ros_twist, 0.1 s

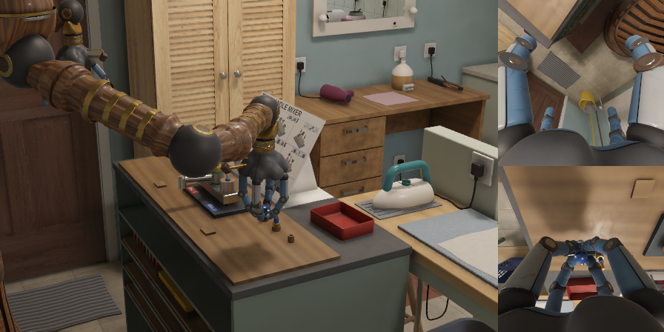R 650 -282 109, 0 0 -100, 71 71 0, 18, tips 0 -19 178, 19 0 179, 0 19 178, -19 0 179. L 342 486 283, 0 0 -100, 0 -100 0, 195, tips 0 110 179, 110 0 179, 0 -110 179, -110 0 179. Base. Camera -133 -1830 884, 40 85 -35, 90 -43 -1

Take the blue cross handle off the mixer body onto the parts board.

right_twist: {linear: {x: 0.008, y: -0.026, z: -0.197}, angular: {x: 0.00, y: 0.00, z: 0.00}}
right_gripper: {position: 0.003}
right_thumb: {thumb_x: 0.000, thumb_y: 0.000, thumb_z: 0.000}
right_index: {index_x: 0.000, index_y: 0.000, index_z: 0.000}
right_middle: {middle_x: 0.000, middle_y: 0.000, middle_z: 0.000}
right_ring: {ring_x: 0.000, ring_y: 0.000, ring_z: 0.000}
left_twist: {linear: {x: 0.000, y: 0.000, z: 0.000}, angular: {x: 0.00, y: 0.00, z: 0.00}}
left_gripper: {position: 0.195}
left_thumb: {thumb_x: 0.000, thumb_y: 0.000, thumb_z: 0.000}
left_index: {index_x: 0.000, index_y: 0.000, index_z: 0.000}
left_middle: {middle_x: 0.000, middle_y: 0.000, middle_z: 0.000}
left_ring: {ring_x: 0.000, ring_y: 0.000, ring_z: 0.000}
cmd_vel: {linear: {x: 0.000, y: 0.000}, angular: {z: 0.00}}
